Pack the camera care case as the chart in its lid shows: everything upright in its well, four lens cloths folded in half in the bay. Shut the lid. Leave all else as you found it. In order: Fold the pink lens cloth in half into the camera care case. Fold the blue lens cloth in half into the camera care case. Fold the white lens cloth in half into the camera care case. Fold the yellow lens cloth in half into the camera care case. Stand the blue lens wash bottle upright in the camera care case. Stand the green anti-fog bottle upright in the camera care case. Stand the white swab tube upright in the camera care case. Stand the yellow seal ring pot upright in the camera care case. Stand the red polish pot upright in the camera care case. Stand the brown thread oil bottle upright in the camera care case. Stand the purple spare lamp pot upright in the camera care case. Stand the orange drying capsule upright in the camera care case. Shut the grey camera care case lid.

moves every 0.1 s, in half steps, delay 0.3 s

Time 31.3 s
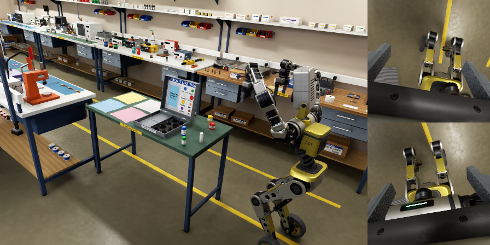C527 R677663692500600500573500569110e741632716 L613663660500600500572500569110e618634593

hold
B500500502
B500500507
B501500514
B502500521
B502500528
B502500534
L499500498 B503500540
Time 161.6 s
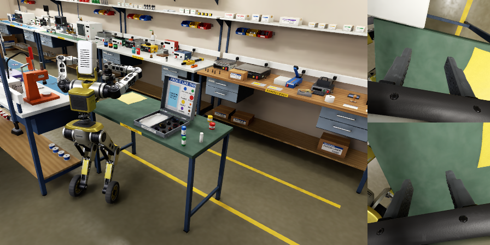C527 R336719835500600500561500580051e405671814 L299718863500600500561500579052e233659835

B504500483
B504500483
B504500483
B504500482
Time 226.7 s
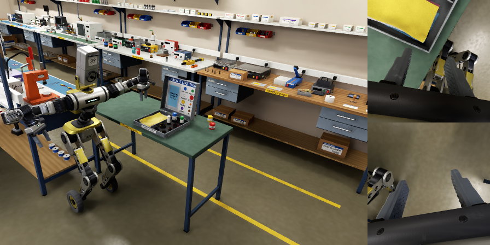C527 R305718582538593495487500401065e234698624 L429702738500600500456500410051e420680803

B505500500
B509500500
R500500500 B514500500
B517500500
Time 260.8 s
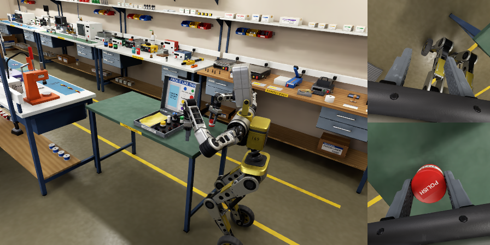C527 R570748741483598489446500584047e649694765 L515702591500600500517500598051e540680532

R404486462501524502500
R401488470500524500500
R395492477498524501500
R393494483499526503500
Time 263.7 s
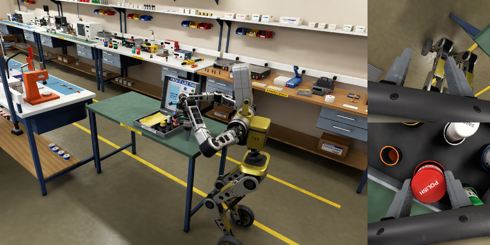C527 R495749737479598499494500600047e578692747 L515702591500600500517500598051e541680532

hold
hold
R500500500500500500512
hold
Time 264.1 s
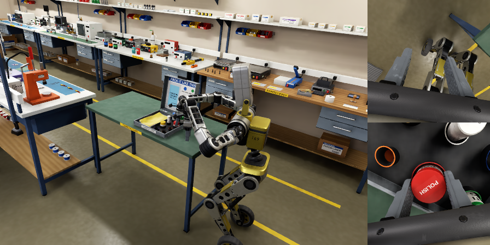C527 R495753737479598499494500600047e578694747 L515702591500600500517500598051e541680532

hold
hold
R503492501
R504478500
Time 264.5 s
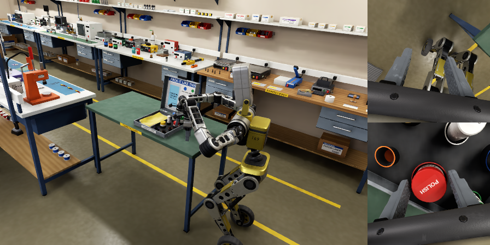C527 R495753737479598499494500600059e578694747 L515702591500600500517500598051e541680532

R504460500e503474503
R507446501
R512448501
R515460500
R527474497
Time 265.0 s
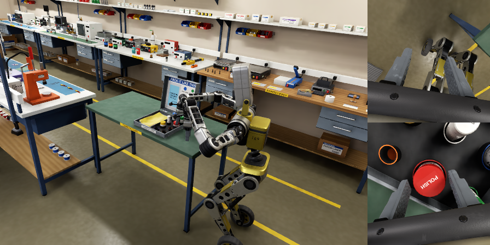C527 R496748737479598499494500600059e579691748 L515702591500600500517500598051e541680532

R549482496499500503500
R570488495499500507500
R587490493499500507500e585494552
R600492494499500507500e597492548
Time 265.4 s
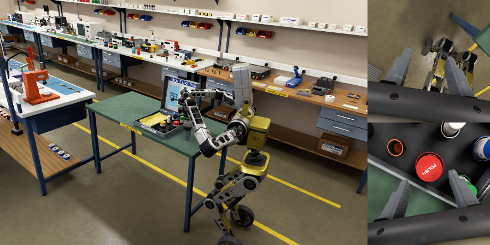C527 R500739736479598499494500600059e582687750 L515702591500600500517500598051e541680532

R607494500499500507500
R604496508499500507497
R594496519500500509500
R579498530500500509500
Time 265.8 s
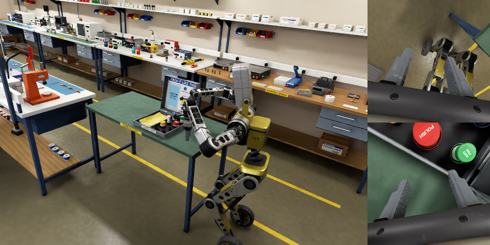C527 R518737735474596499494500600059e600686761 L515702591500600500517500598051e541680532

R562498544499500507500
R552500562497500508500
R550500576498500510500
R551500584500500509497
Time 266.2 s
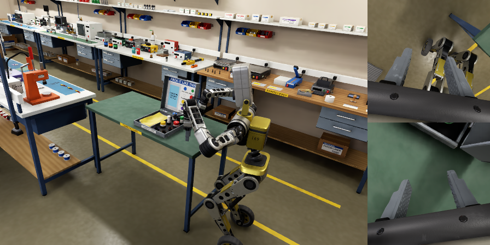C527 R538735739467594499495499600056e623688767 L515702591500600500517500598051e540680532

R550500587500500509500
R546498587500500509500
R541498585500500509500
R528500577500500509500
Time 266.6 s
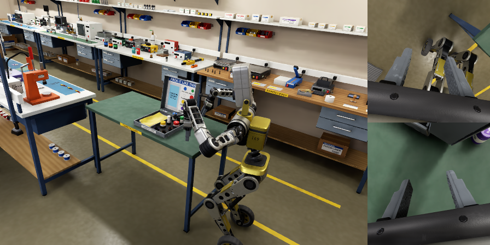C527 R548735752461592498494500600053e642692766 L515702591500600500517500598051e540680532

R513502571501500506500
R490502575501500506500
R468502585501500506500
R452504592501500506500
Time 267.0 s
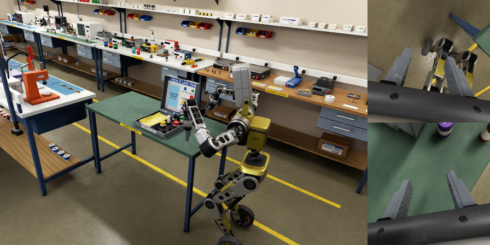C527 R558735773454589497494501600053e654694763 L515702591500600500517500598051e540680532

R441506593501500506500e424488517 Le500500500
R445506578500502504500
R456500557502502504500
R474502534
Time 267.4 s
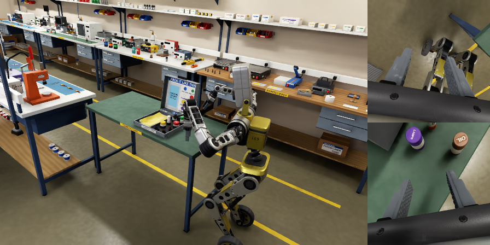C527 R552736791450586497494500600053e647694765 L515702591500600500517500598051e541680532

R489500514
hold
hold
R496510500
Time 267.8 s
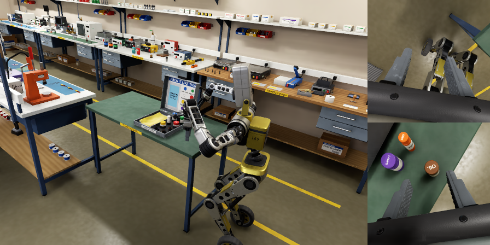C527 R543737804447585497494500600053e633692767 L515702591500600500517500598051e540680532

R489522500500500500497
R482536499
R478544501
R476550500
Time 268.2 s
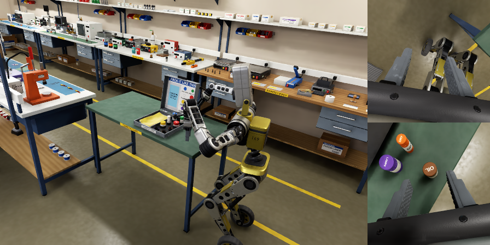C527 R543737804447585497494500600053e633692767 L515702591500600500517500598051e540680532

R478548499
R482538499
R487526501
R493512499500500500497
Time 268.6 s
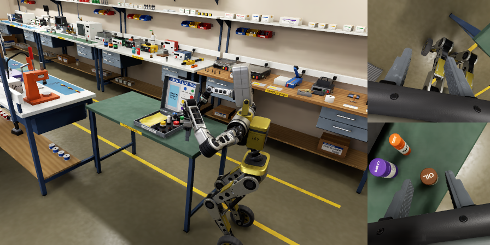C527 R538746804447585497494500600050e628695767 L515702591500600500517500598051e540680532

R497504499500500500497
R500500500
R500500500500500500468
hold
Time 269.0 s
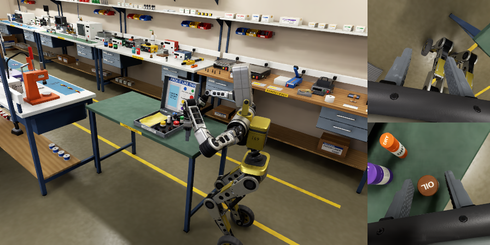C527 R535753804447585497494500600047e625697767 L515702591500600500517500598051e540680532

hold
hold
hold
hold
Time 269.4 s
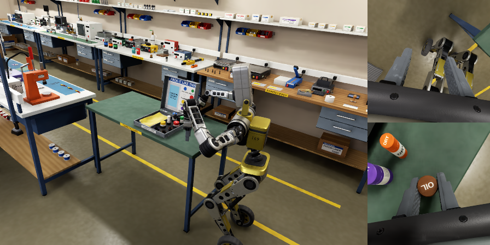C527 R535753804447585497494500600025e625697767 L515702591500600500517500598051e540680532

R503490501
R504478500
R508470499
R511466495
R520470482
R533478467500502500500
R552482446
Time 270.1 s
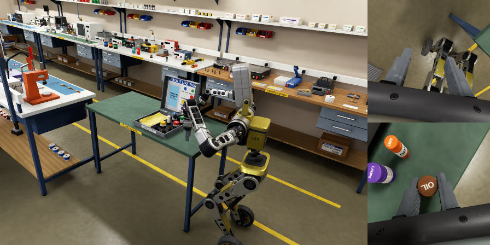C527 R536749804447585497494500600025e626696767 L515702591500600500517500598051e540680532

R564484429498502501500
R562486424498504501500
R551490424
R529492423499504498500
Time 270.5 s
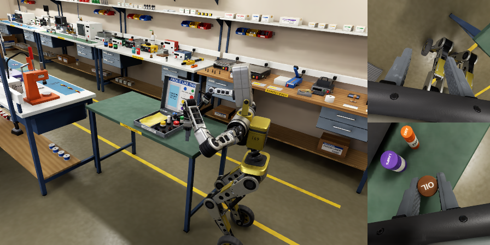C527 R543743797447585498495499600025e638695767 L515702591500600500517500598051e540680532

R508494422499506498500
R487494414500506500500
R472496405498506501500
R462496405498506501500
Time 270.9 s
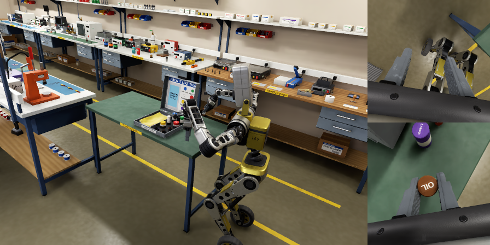C527 R554741780447585500499500600025e653695763 L515702591500600500517500598051e540680532

R451496412500506500500e443488515 Le500500500
R443496418500504500500
R438494421
R433498420497502499500
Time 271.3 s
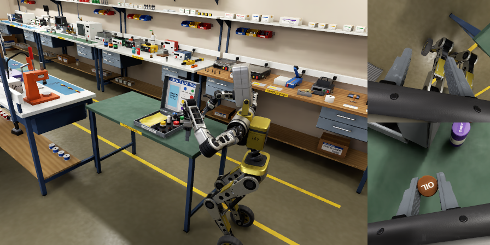C527 R550740763447585502503500600025e650695764 L515702591500600500517500598051e540680532

R430498422
R429496425500502500500e394486493
R428496427501502502500e394484484
R429498431501502502500
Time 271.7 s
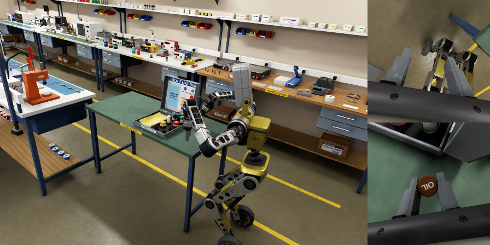C527 R538739745447585503506500600025e632692767 L515702591500600500517500598051e540680532

R431500435500502500500
R424498440498502501500
R418498445498502501500
R412500452501504502500
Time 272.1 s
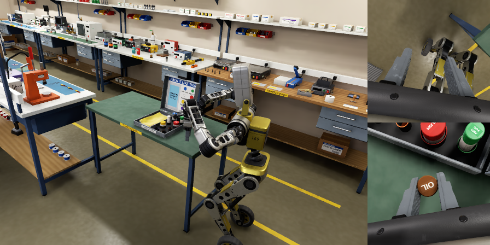C527 R520739727448585504508500600025e609689764 L515702591500600500517500598051e540680532

R406500457e415496444
R407498463501502502500e425494442
R412498472
R427500480500502500500
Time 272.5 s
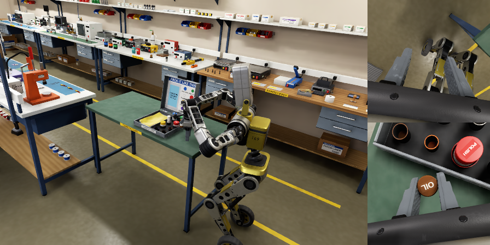C527 R505738716448585505509500600025e589689755 L515702591500600500517500598051e540680532

R440500488
R453502493
R461506496
R467510500
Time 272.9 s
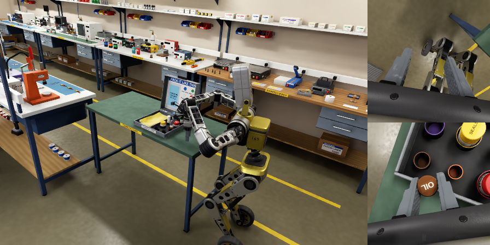C527 R484739708448585506512500599025e574689743 L515702591500600500517500598051e540680532

R471514500
R478512501
R485508500
hold
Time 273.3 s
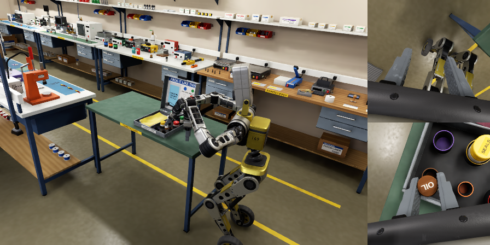C527 R475740707448585506512500599025e568691735 L515702591500600500517500598051e540680532

hold
hold
R501506502
R500512500
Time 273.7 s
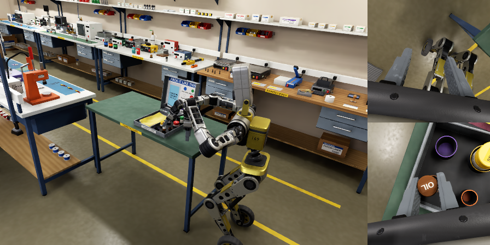C527 R471742707448585506512500599025e566693733 L515702591500600500517500598051e540680532

R500516500
R500516500
R500518500
R500520500
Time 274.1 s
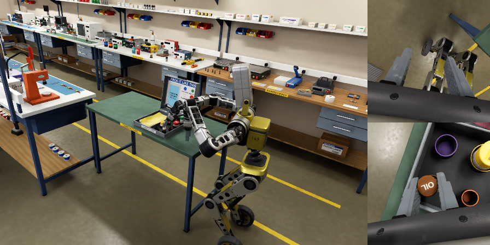C527 R471744707448585506512500599025e566693733 L515702591500600500517500598051e540680532

R500520500
R503520501
R503514501e497500497
R502510499
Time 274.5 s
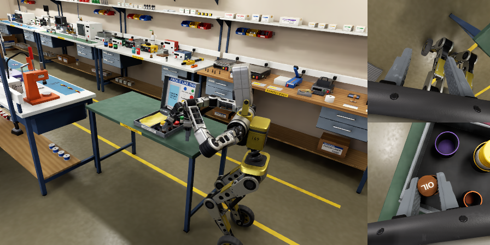C527 R471748707447585506512500599025e566695733 L515702591500600500517500598051e540680532

R502506499
hold
hold
hold
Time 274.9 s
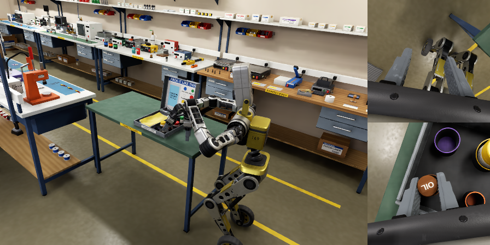C527 R471750707447585506512500599025e566696732 L515702591500600500517500598051e540680532

R503500501500500500514
hold
hold
hold
R502492499
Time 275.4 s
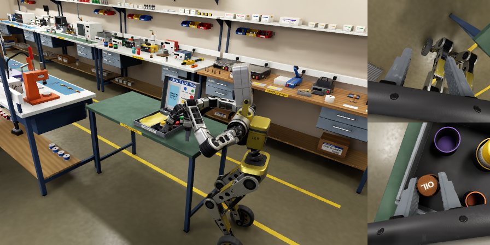C527 R471751707447585506512500599040e566697732 L515702591500600500517500598051e540680532

R505478498
R514464498
R523452496
R528452498
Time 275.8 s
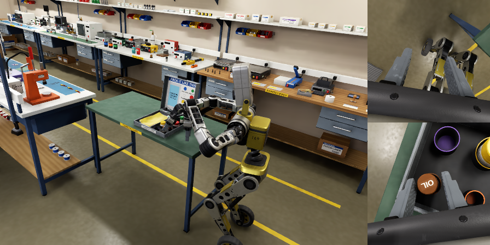C527 R471750707447585506512500599039e566696733 L515702591500600500517500598051e540680532

R532464499
R543478503
R558484511500496500500e537478543
R572488518500494500504e553482555
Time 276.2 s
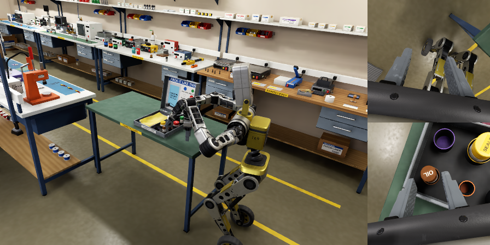C527 R477740706447585506512500599039e569692737 L515702591500600500517500598051e540680532

R584490526499492498500
R594492532499492498503
R599492539500490500500
R598496546500490500500
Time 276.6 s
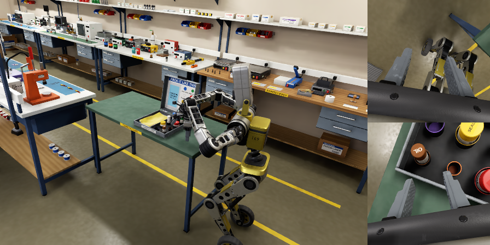C527 R490737709447584505509500600043e577688746 L515702591500600500517500598051e540680532

R593498550499490498500
R587500555499490498500e601504540
R577500559499490498500e602502531
R574502565500490500500e605508523
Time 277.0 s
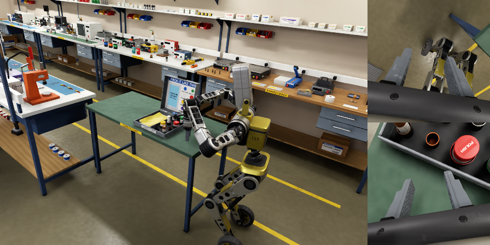C527 R511735718446584501502500600047e596688759 L515702591500600500517500598051e540680532

R574504572500490500500
R574506576501490502500
R573508579500490504500
R571506580500490504500
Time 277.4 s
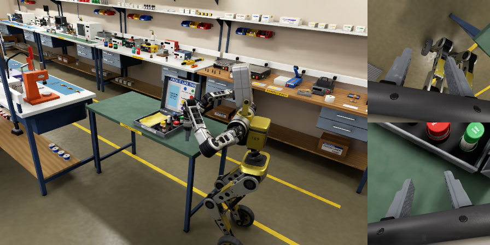C527 R528735731446584497494500600047e619689766 L515702591500600500517500598051e540680532

R568506577500490504500
R560506574500488504500
R550506572498486505500
R531508578499484507500
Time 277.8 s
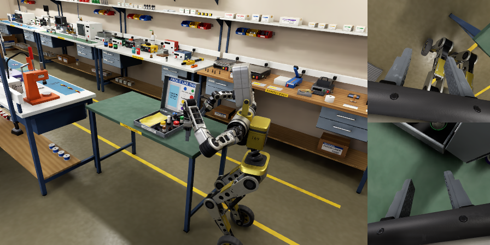C527 R544736748444582492487500599047e644693766 L515702591500600500517500598051e540680532

R506508592500480509500
R484508595498478510500
R466510586498480510500
R452510564499482507500
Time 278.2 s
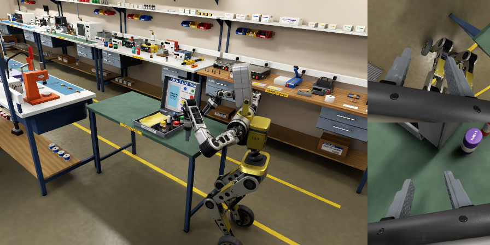C527 R553737762441580486478500597047e657695762 L515702591500600500517500598051e540680532

R440512542499486507500
R439512525500490504500e428498515
R450512516499492503500e441498509
R467506509e462500504
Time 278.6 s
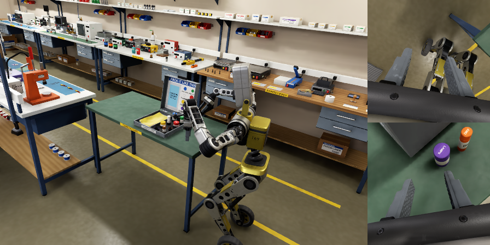C527 R545740782439575474462501592047e647695765 L515702591500600500517500598051e540680532

R486504502501500502500e486502502
hold
R500500500
hold
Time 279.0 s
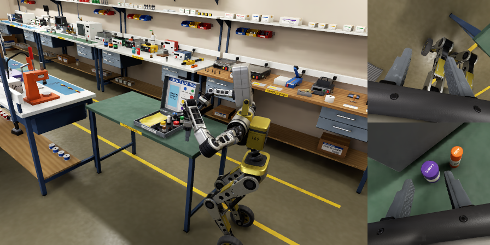C527 R536742785439573470457501590047e634695767 L515702591500600500517500598051e540680532

R497504499
R494512496
R486522493
R478530490
R473536488
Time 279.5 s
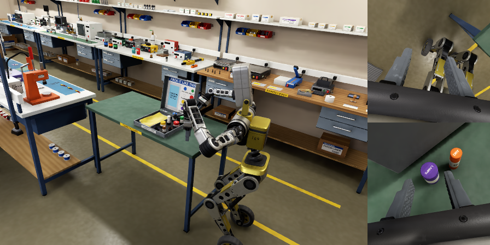C527 R536742785438573471458500591047e633695767 L515702591500600500517500598051e540680532

R475538487
R477532488
R483524492
R489516496
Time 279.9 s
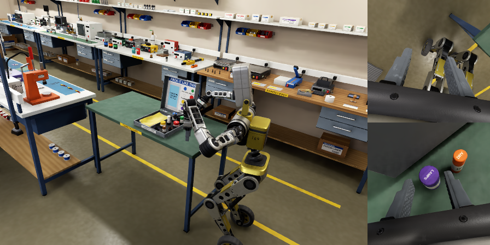C527 R532747783438573471458500591047e629697767 L515702591500600500517500598051e540680532

hold
hold
R500498500500500500475
hold
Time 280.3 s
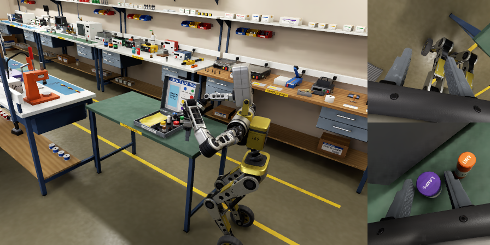C527 R528754781438573471458500591047e626699767 L515702591500600500517500598051e540680532

R500500500
hold
hold
hold
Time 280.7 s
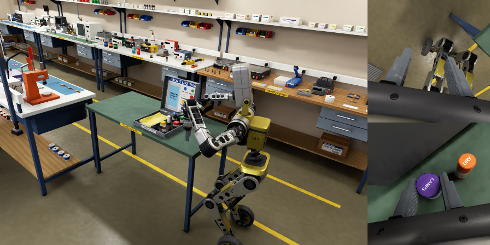C527 R527754781438573471458500591031e626699767 L515702591500600500517500598051e540680532

R504496500
R507492501
R510486502
R519480498
R544470485500502500500
R567462468500504500500
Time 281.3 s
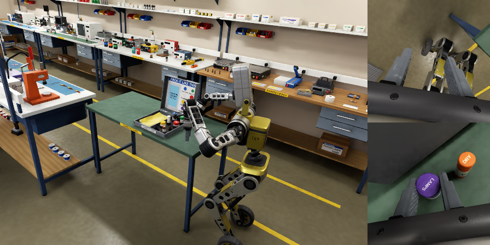C527 R528753781438573471458500591031e627699767 L515702591500600500517500598051e540680532

R574462449500510500500
R569468434500516500500
R545476425500520500500
R519482421498522501500
